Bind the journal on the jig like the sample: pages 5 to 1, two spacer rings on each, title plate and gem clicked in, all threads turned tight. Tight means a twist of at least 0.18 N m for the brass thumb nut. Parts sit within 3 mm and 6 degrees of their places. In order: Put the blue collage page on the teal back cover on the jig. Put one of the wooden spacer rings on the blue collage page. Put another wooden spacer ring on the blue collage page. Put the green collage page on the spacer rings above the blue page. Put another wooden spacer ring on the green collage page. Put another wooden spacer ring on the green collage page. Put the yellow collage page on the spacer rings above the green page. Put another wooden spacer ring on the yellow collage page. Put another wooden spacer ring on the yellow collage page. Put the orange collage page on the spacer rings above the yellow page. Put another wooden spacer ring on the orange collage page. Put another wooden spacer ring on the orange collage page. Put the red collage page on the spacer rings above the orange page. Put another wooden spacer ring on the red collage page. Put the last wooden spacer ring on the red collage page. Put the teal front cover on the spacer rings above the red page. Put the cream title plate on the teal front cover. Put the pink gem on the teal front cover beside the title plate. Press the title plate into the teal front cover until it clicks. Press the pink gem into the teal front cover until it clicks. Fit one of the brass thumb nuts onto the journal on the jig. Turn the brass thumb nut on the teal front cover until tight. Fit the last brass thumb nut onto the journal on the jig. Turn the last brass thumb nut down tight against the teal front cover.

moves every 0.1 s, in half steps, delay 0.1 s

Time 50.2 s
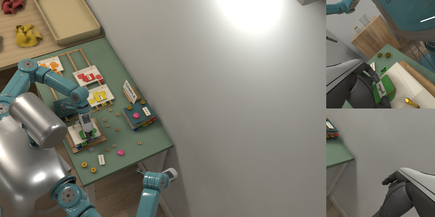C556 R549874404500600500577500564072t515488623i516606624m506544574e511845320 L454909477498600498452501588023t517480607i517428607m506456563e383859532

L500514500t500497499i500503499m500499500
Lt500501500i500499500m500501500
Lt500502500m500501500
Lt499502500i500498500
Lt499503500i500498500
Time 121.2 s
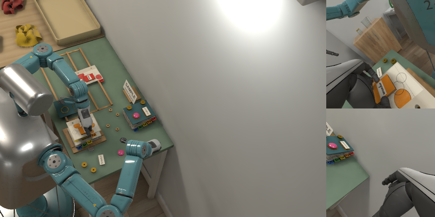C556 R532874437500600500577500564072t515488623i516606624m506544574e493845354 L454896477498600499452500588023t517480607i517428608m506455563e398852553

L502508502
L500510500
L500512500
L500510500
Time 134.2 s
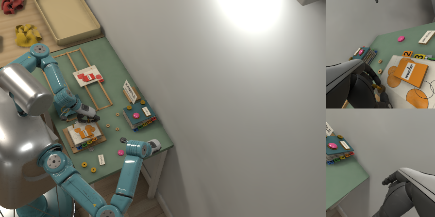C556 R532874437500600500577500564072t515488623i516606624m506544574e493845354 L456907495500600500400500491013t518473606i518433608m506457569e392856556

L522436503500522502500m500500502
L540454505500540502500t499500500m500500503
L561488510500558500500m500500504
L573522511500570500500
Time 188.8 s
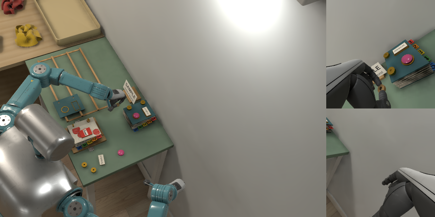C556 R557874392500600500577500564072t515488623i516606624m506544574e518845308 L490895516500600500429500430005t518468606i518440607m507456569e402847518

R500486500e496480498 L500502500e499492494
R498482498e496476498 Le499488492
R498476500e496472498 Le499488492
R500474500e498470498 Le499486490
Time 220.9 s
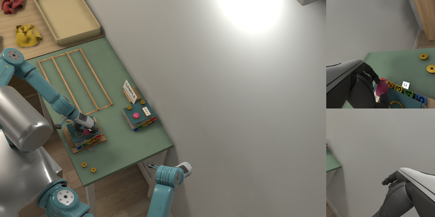C556 R557834392500600501577500564072t515488623i516606624m506544574e517807309 L454894473501600500400501507016t517475606i518433608m507455565e372818511

L479524505500502502500
L494518501
hold
L500500500
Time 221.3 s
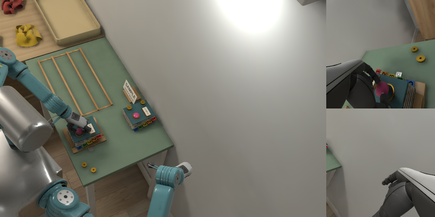C556 R557835392500600500577500564072t515488623i516606624m506544574e517807309 L447897475500600500400500509016t517475606i518433608m507455565e366819511

hold
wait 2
L500508500
L500514500
L500516500
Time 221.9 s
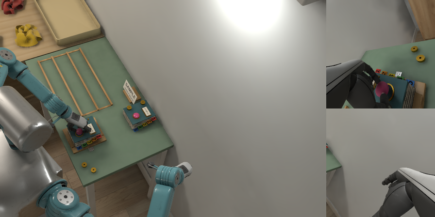C556 R557834392500600500577500564072t515488623i516606624m506544574e517807309 L447898475500600500400500509016t517475606i518433608m507455565e366819511

L500514500
L500510500
L500508500t500499499
Lt500499500i500501500
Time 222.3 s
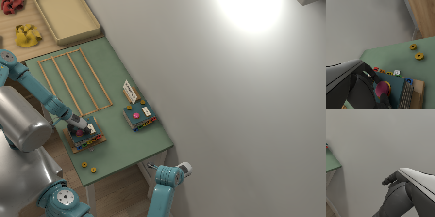C556 R557834392500600500577500564072t515488623i516606624m506544574e517807309 L447901475500600500400500509016t517475606i518433608m507455565e367821511

Lt500501500i500499500
Lt500501500i500498500
Lt500502499i500498500
Lt500503500i500497501
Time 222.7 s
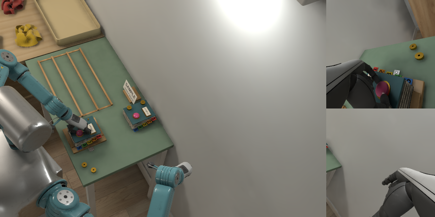C556 R557834392500600500577500564072t515488623i516606624m506544574e517807309 L447901475500600500400500509017t517476607i518432607m507455565e366821511

Lt499504500i499495501
Lt499502500i499495501
Li499495501
Li499496501m500500501
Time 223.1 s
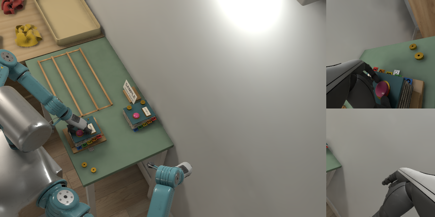C556 R557834392500600500577500564072t515488623i516606624m506544574e517807309 L447901475500600500400500509023t517479606i517428608m507455565e366821511

Li500499500m500501505
Li500501499m500501507
hold
Lm500500504
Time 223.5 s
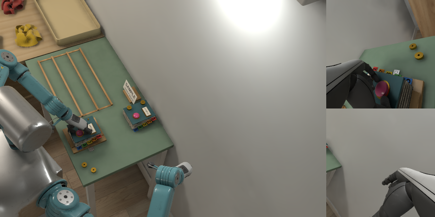C556 R557834392500600500577500564072t515488623i516606624m506544574e517807309 L447901475500600500400500509023t516479606i517426608m507457571e367822511

hold
Lm500500502
L500490500
L500474500
L500462502
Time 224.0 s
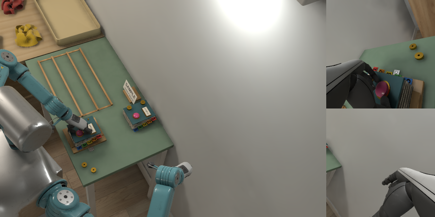C556 R557834392500600500577500564072t515488623i516606624m506544574e517807309 L447901475500600500400500509023t516479606i517427607m507457574e366821511

L500460500
L500470500
hold
L500496500
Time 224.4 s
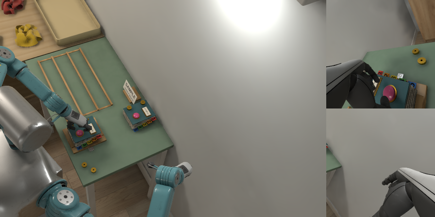C556 R557834392500600500577500564072t515488623i516606624m506544574e517807309 L447893475500600500400500509023t516479606i517427607m507457574e365817511

hold
L500500500
hold
Lt512493503i499492504m499500506
Lt536475501i501467508m498490531
Lt548456490i504450502m497447550
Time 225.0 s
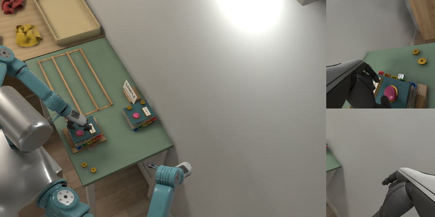C556 R557834392500600500577500564072t515488623i516606624m506544574e517807309 L447893475500600500400500509022t519478607i516425609m506457576e365817512

Lt537443475i509446486m498403528
Lt508442466i508467485m500404493
Lt490459475i506483488
Lt489478484i503496496m501489492
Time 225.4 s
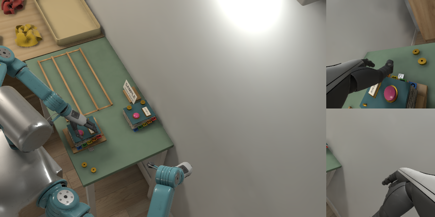C556 R557834392500600500577500564072t515488623i516606624m506544574e517807309 L447893475500600500400500509038t571419587i523364603m503367618e365817512

Lt495495498i498510509m500508506
Lt497513509i491538525m499543520
Lt489529515i491568527m500586501
Lt476541509i496578513m502589464
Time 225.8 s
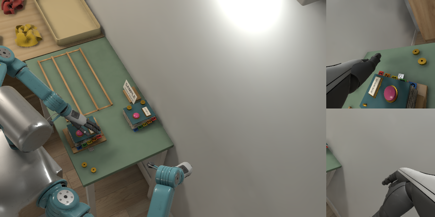C556 R557834392500600500577500564072t515488623i516606624m506544574e517807309 L447893475500600500400500509016t559401578i522373612m504367618e365817512

Lt468543496i499551502m503555451
Lm502516468
Li500506498m501503490
Lt493506498i501504499m500501495
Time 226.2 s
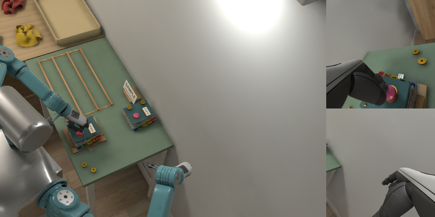C556 R557834392500600500577500564072t515488623i516606624m506544574e517807309 L447893475500600500400500509000t529449583i516447626m506456579e365817512

L500498500i501504499
L505488505500498500500t498502499
L515480510500494500500
L535486523500484500500e528492502
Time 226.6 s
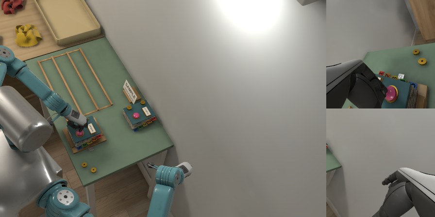C556 R557834392500600500577500564072t515488623i516606624m506544574e517807309 L448892475500600500400500509000t522455581i517451625m506457575e365816512

L552498535500476500500e540498501
L550510535500478500500
L535518525500484500500
L517520512
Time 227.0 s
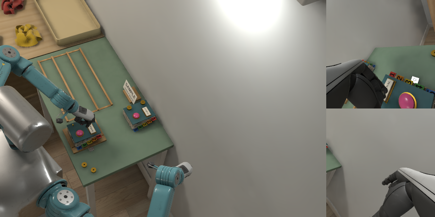C556 R557834392500600500577500564072t515488623i516606624m506544574e517807309 L456891481500600500400500495000t521456580i517452625m506457574e372816512

L505520505
L500520500
L500518500
L500518500
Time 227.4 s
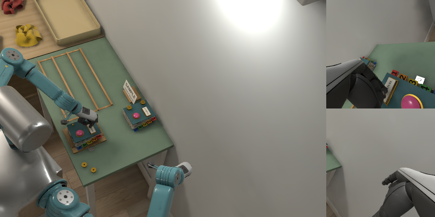C556 R557834392500600500577500564072t515488623i516606624m506544574e517807309 L459895483500600500400500492000t521456580i518452625m506457574e374819511

L498524500
L494528499i499497501
L492528499
L490528499
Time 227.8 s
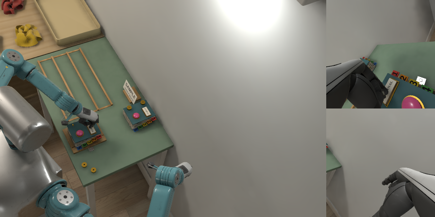C556 R557834392500600501577500564072t515488623i516606624m506544574e517807309 L460896483502600500400502492000t521456580i518456623m506457574e374820511

Li499494502
L490518499
L490506499i498493502
L492496499
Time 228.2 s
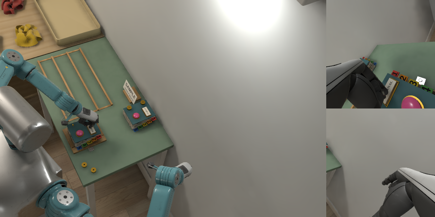C556 R557835392500600500577500564072t515488623i516606624m506544574e517807309 L460896483501600500400501492000t521456580i518455623m506457574e374820511

L496486499i499494502
L498478500i499493502
L500476500i500498501
L500484500i500501500
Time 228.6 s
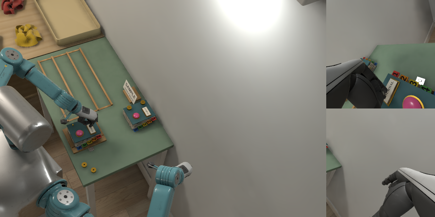C556 R557834392500600500577500564072t515488623i516606624m506544574e517807309 L459893483500600500400500492000t521456580i517450625m506457574e373818511

Li500502499
hold
hold
L483498490i500498501e490492503
